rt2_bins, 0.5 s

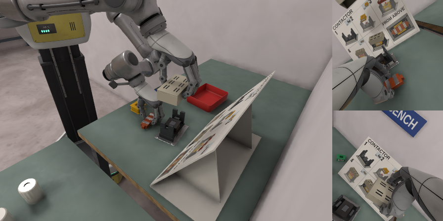R 777 181 250, 0 0 -100, 87 48 0, 51, tips 13 16 134, 25 83 135, 6 84 135, -11 84 131. L 615 185 18, 0 0 -100, -87 -48 0, 24, tips 15 -28 134, 26 -68 135, 7 -69 135, -11 -46 60. Camera 1140 -105 515, -66 46 -60, 55 84 4

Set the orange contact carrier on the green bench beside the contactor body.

0 128 128 128 128 128 128 166 128 127 129 128 128 128 128 128 128 128 128 128 128 128 127 128 128 128 187 127 151 135 130 115 133 129 116 132 128 128 128
